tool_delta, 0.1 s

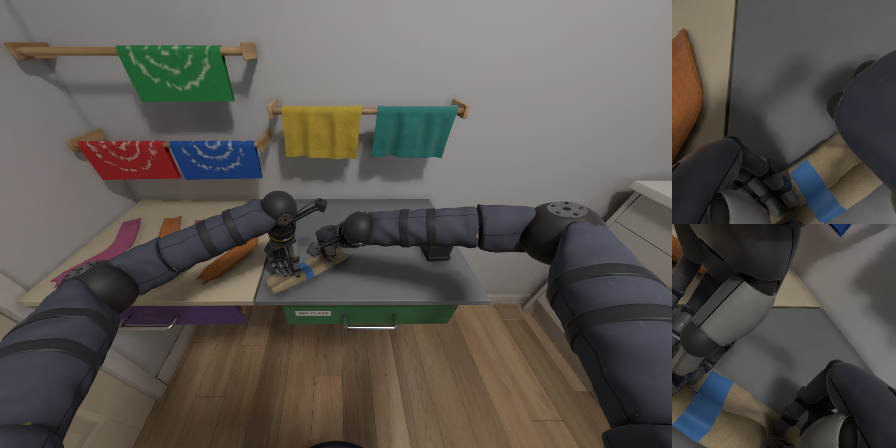R -28 489 453, -5 100 7, -54 -9 84, 0, tips 15 37 123, 16 56 125, 6 44 69, -10 41 62, -22 39 56. L -110 485 395, 23 91 -35, 49 -42 -76, 8, tips 15 -35 124, 21 -59 125, 4 -59 125, -12 -59 122, -28 -61 109. Base. Head 0 39. Camera 1318, 0 63 78, 100 0 0

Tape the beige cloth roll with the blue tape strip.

R502496500500500503500t500500500i499500500m500500502r500500502l500500501 L499501501500499502499t500500501i500500500m500500500r500501500l500501500 B500500500
